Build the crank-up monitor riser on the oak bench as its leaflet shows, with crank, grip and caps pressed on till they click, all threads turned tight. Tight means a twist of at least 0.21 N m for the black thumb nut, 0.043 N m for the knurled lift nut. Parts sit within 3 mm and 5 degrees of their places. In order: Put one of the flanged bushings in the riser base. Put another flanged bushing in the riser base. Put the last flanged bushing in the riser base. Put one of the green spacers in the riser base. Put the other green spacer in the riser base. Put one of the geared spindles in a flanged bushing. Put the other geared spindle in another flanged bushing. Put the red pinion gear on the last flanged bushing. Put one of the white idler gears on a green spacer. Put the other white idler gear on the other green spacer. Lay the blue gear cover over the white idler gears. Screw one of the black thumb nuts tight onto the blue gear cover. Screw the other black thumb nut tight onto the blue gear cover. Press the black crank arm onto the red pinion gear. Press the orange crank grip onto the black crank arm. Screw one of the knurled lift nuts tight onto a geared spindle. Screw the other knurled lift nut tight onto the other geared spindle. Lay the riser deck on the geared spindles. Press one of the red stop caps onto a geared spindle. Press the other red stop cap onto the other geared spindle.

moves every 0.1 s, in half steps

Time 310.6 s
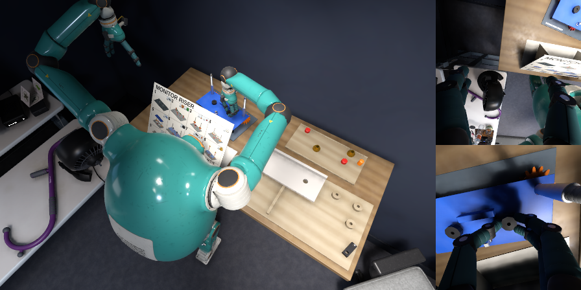C558 R506740450503600500565498424020t500480645i512518647m488517646e545675387 L398664463500600500586500449126t500575645i512426647m488426647e342641427

R499500499500392500500
R499500499500388500500
R499500499500388500500i500501500
R499500499497388500500
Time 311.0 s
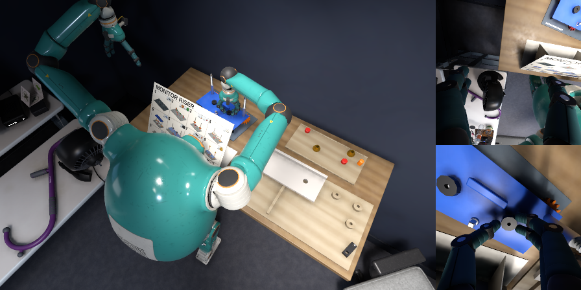C558 R506740450503600500600497496024t500478645i512519647m488519646e546675387 L398664463500600500586500449126t500575645i512426647m488426647e342641427

R500500497497390500500t500501500
R500500500500396500500t500503501i500497500m500501501
R500500500500434500500
R500500500500484500500t500499500i500499500
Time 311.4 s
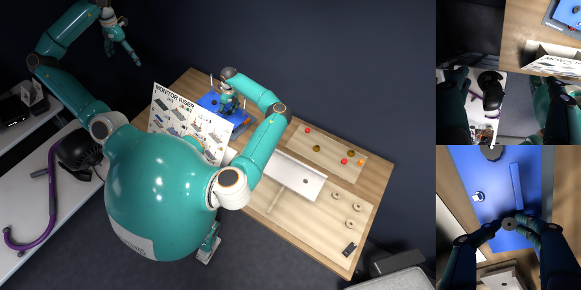C558 R506740450503600500580498560023t500480646i512519647m488520647e546675387 L398664463500600500586500449126t500575645i512426647m488426647e342641427

R500500500500544500500t500508496i500492497m500492497
R500502500500588500500t500513495i500489496m500489496
R500502500500608500500t500509496i500492497m500493497
R500500500501612501500t500511496i500491497m500492498
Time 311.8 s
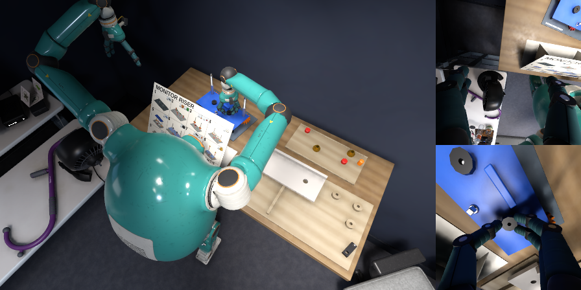C558 R506740450503600500599497512019t500481644i512517646m488517646e546676387 L398664463500600500586500449126t500575645i512426647m488426647e342641427

R500500500501612501500t500513495i500489496m500490497
R501500501500612500500t500516493i500486495m500488496
R501500501500612500500t500519492i500485494m500487495
R500500500501606499500t500514495i500489496m500490497
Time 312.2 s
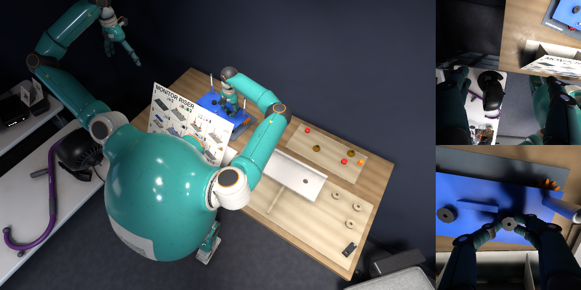C558 R506740450502600500576498435018t500481644i512517646m488517646e546676387 L398664463500600500586500449126t500575645i512426647m488426647e342641427

R500500500501564499500t500505499i500496499m500497499
R500500500500514500500t500499500i500501500m500501500
R500500500500456500500t500498500i500503500m500502500
R499500499500412500500i500502500m500502500
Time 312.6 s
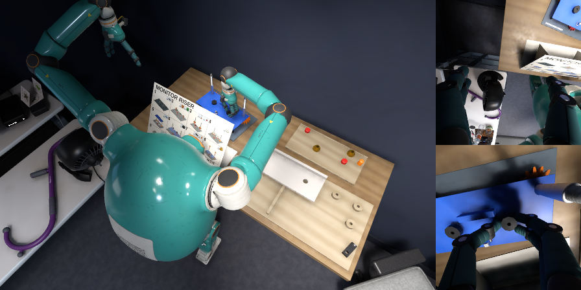C558 R506740450503600500566498425022t500479645i512519646m488518646e546676387 L398664463500600500586500449126t500575645i512426647m488426647e342641427

R499500499500394500500
R500500500497390500500
R500500500497388500500t500501500
R499500499500388500500
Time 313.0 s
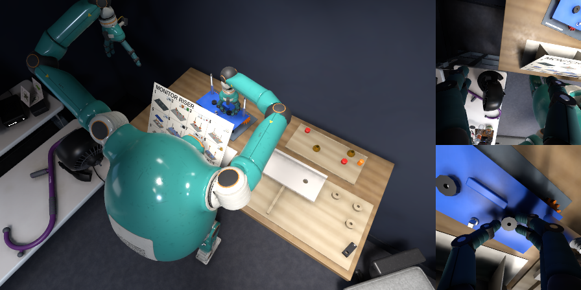C558 R506740450503600499600497496024t500479645i512520646m488519646e545676387 L398664463500600500586500449126t500575645i512426647m488426647e342641427

R500500497500388500500
R501500499500396500500t500502501i500497501m500497501
R500500500500436500500t500502500i500498500m500498500
R500500500500486500500t500513495i500490496m500490497
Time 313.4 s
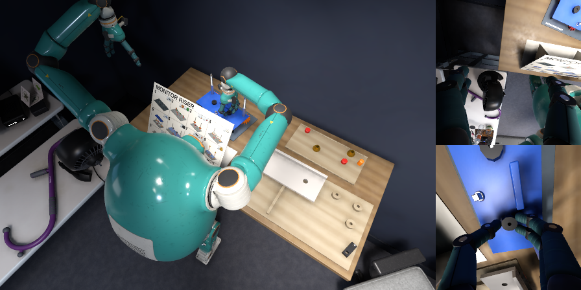C558 R506740449502600500582498558022t500480645i512519647m488519647e546676387 L398664463500600500586500449126t500575645i512426647m488426647e342641427

R500500500500544500500t500522489i500482492m500483493
R499500501500588500500t500522489i500482492e497492503
R500498503500606500500t500521490i500482493m500484493
R500498503501610501500t500521491m500484494
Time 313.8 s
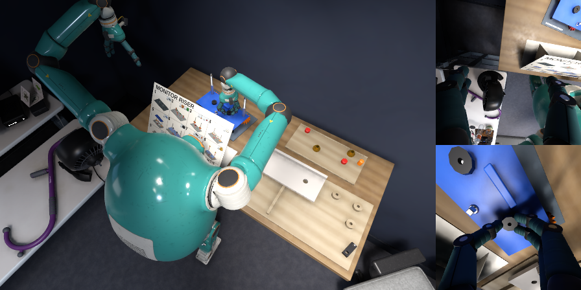C558 R506741450503600500599497512017t500482644i512518646m488516646e546675387 L398664463500600500586500449126t500575645i512426647m488426647e342641427

R501498501503612500500
R501498501500612500500
R501498501500614500500
R501498501500604500500t500516493i500487495m500489496
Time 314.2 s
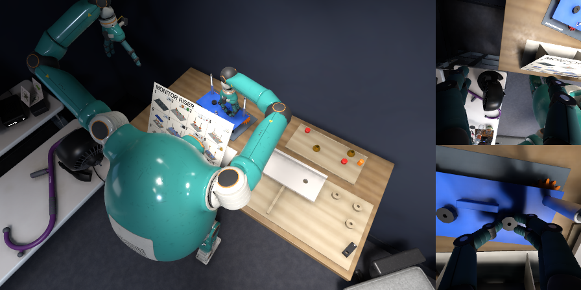C558 R506741450503600500576498434017t500482644i512517646m488516646e545675387 L398664463500600500586500449126t500575645i512426647m488426647e342641427

R501498501501564499500t500506498i500495499m500496499
R500498500500516500500t500499500i500501500m500501500
R500498500500456500500t500498500i500502500m500502500
R500500500500412500500
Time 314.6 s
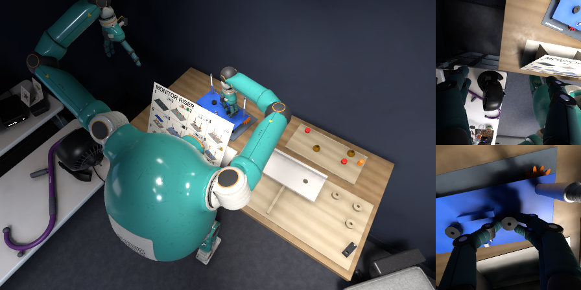C558 R506740450503600500566498424021t500480645i512520646m488518646e545675388 L398664463500600500586500449126t500575645i512426647m488426647e342641427

R499500499500392500500
R500500497500388500500
R501500499499388499500
R501502499497388500500
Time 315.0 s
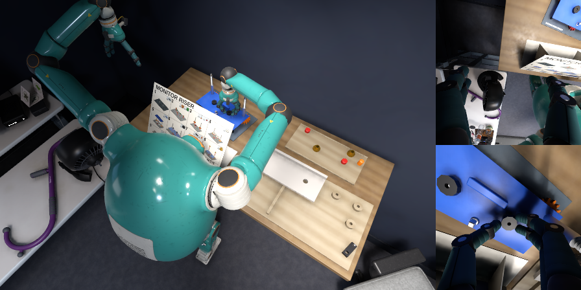C558 R506740450503600500600497496023t500479645i512520646m488519646e546675387 L398664463500600500586500449126t500575645i512426647m488426647e342641427

R499502499497390500500
R499500499500398500500t500502501i500497501m500498501
R500500500500436500500t500504499i500496499m500497499
R501500499500484500500t500515494i500488496m500488496
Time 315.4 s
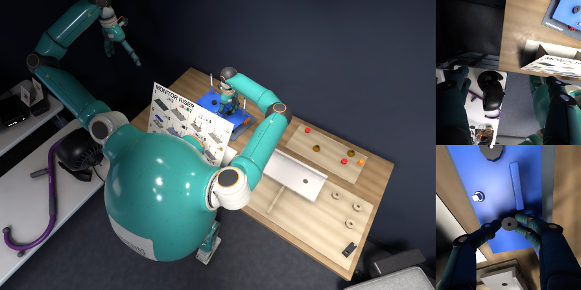C558 R506740450503600500580498560021t500480645i512519647m488518646e546675387 L398664463500600500586500449126t500575645i512426647m488426647e342641427

R500500500500542500500t500524488i500481492m500481492
R500500500500588500500
R499498501501610501500t500523489i500481492
R499498501501614501500t500522490i500482493
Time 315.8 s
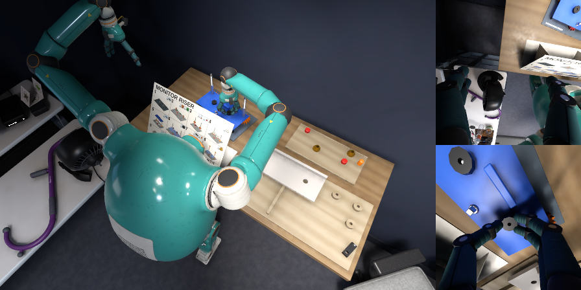C558 R506741450503600500599497512017t500483644i512517646m488516645e546675387 L398664463500600500586500449126t500575645i512426647m488426647e342641427

R501498501500612500500
R501498501500612500500t500521491m500484494
R501498501501610499500i500483493
R501498501503604500500
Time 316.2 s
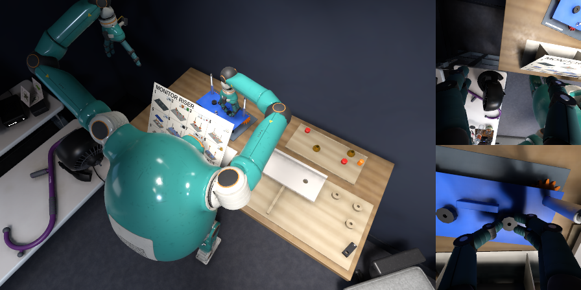C558 R506741450503600500576498435017t500482644i512517646m488516646e545675387 L398664463500600500586500449126t500575645i512426647m488426647e342641427

R500498500501566501500
R500500500500526500500t500519491i500484494m500485494
Rt500519492m500486495
Rt500518492i500485494
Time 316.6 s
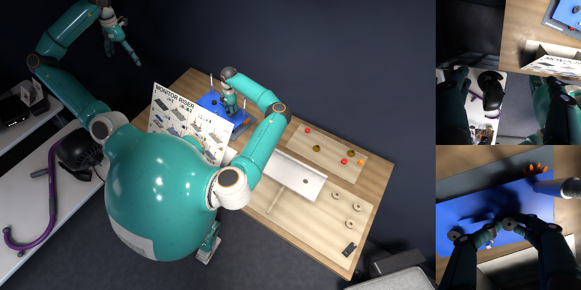C558 R506741450503600500553498415017t500482644i512517646m488516646e545675387 L398664463500600500586500449126t500575645i512426647m488426647e342641427

Rt500514494i500489496m500490496
Rt500505498i500496499m500496499
R500498500500490500500t500499500i500501500m500501500
R500498500500452500500t500498500i500502500m500502500
R499500499500412500500t500498500m500502500
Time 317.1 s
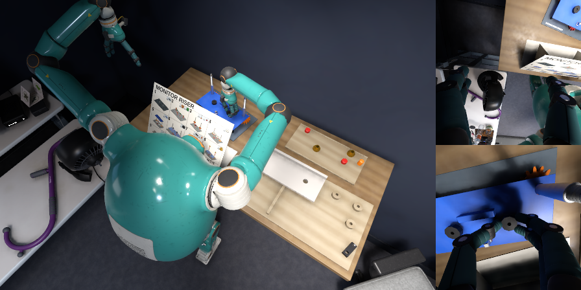C558 R506740450503600500566498425021t500480645i512519646m488518646e545675387 L398664463500600500586500449126t500575645i512426647m488426647e342641427

R499500499500392500500
R501500499499390501500
R501500499497390500500
R500502497499388499500
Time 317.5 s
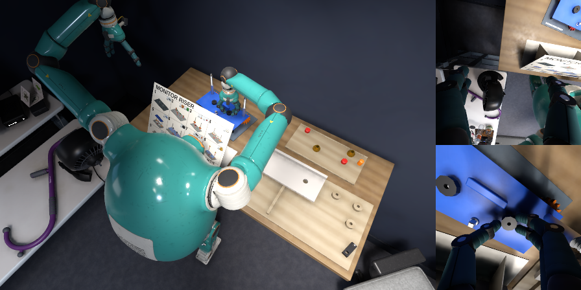C558 R506740450502600500600498495023t500479645i512520646m488519646e546676387 L398664463500600500586500449126t500575645i512426647m488426647e342641427

R499500499500386500500i500501500m500501500
R500500500500396500500t500502501i500497501m500501501
R500500500500436500500t500503501
R500500500500486500500t500501500i500499500
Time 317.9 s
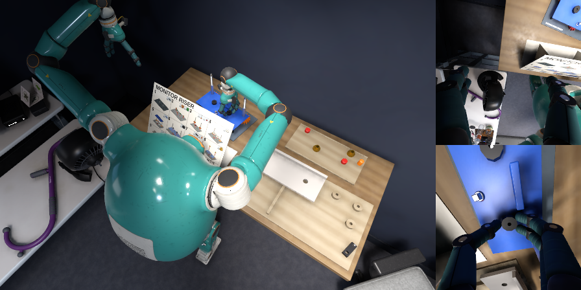C558 R506740449503600500580498560022t500480645i512519647m488520647e546676387 L398664463500600500586500449126t500575645i512426647m488426647e342641427

R500500500500544500500t500508497i500493497m500492498
R500500500500588500500t500512495i500489496m500488496
R500500500500608500500t500508497i500493497m500492497
R500500500500612500500t500509496i500492497
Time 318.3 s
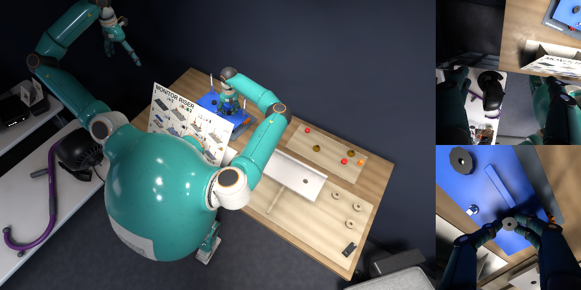C558 R506741450503600500599497512019t500482645i512518646m488517646e546676387 L398664463500600500586500449126t500575645i512426647m488426647e342641427

R500500500501612501500t500511496i500491497m500493498
R500500500501612501500t500512495i500490497m500492497e500492500
R501498501500612500500t500514494i500488496m500490496
R501498501500604500500t500509497i500493498m500494498
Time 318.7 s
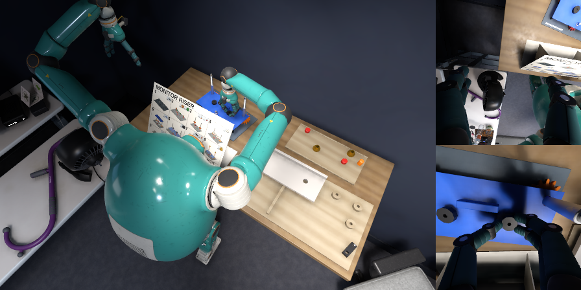C558 R506741450502600500576498435018t500482644i512517646m488517646e545675387 L398664463500600500586500449126t500575645i512426647m488426647e342641427

R500498500501566499500t500503499i500498499m500498499
R500498500501516499500t500499500i500501500m500501500
R499500499500456500500t500498500i500502500m500502500
R499500499500412500500i500502500m500502500
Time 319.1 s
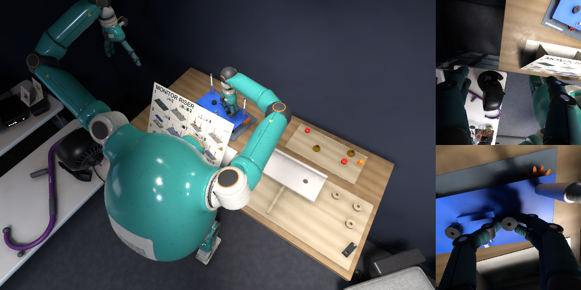C558 R506741450503600500565498424022t500480645i512519646m488518646e546675387 L398664463500600500586500449126t500575645i512426647m488426647e342641427

R499500499499392499500t500499500
R500500500499390499500
R501500499497388500500
R501500499499388501500
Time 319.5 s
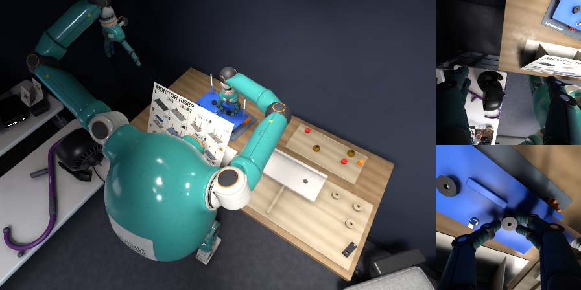C558 R506741450503600500600497495024t500479645i512521646m488519646e545675387 L398664463500600500586500449126t500575645i512426647m488426647e342641427

R500500497500386500500m500501500
R500500497500396500500t500503501i500496501m500497501
R500500500500434500500t500504499i500496499m500497499
R500500500500486500500t500515494i500487496m500488496
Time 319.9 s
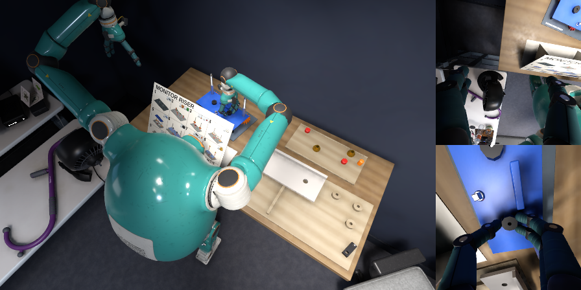C558 R506741449502600500580498560021t500481645i512520647m488518646e546675387 L398664463500600500586500449126t500575645i512426647m488426647e342641427

R500500500500544500500t500521489i500482492m500484493
R499500501500588500500t500518492i500485494m500486495
R500498503500608500500t500519492i500484494m500486495
R501498501501612501500t500519492i500484494m500485495
